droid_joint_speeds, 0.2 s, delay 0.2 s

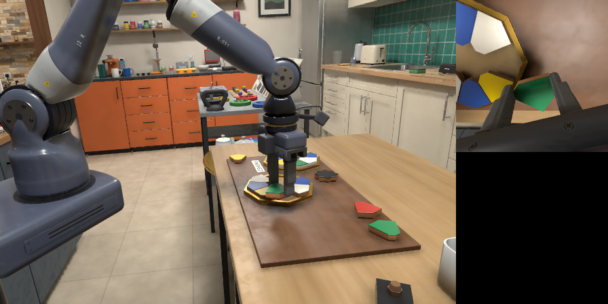R joints 65 46 81 0 53 -28, 268 -449 69, 0 0 -100, -61 -79 0, 48. Torso joints 492. Base. Camera -330 -664 348, 83 47 -30, 48 -88 -5

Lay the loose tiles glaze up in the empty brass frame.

[-0.12, 0.11, -0.12, -0.01, 0.02, 0.03, 0.66, 0.000, 0.000, 0.000, 0.00]
